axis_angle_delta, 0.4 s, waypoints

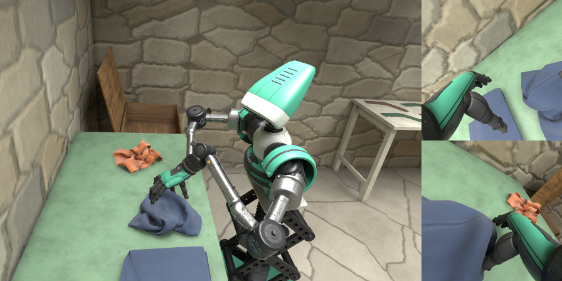R 471 -106 826, 5 -5 -100, 75 -65 7, 96, tips 15 -12 123, 21 106 124, 4 106 125, -13 107 122, -28 104 102. L 476 192 1037, 0 0 -100, -100 0 0, 96, tips 15 12 123, 21 -106 124, 4 -106 125, -13 -107 122, -28 -104 102. Base. Camera 566 1079 1750, -21 -86 -47, -98 18 11

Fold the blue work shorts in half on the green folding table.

right position: 0.0 0.0 -1.1; thumb: 0.0 0.0 0.0
left position: 0.0 0.0 0.0
base: 0.0 0.0 0.0
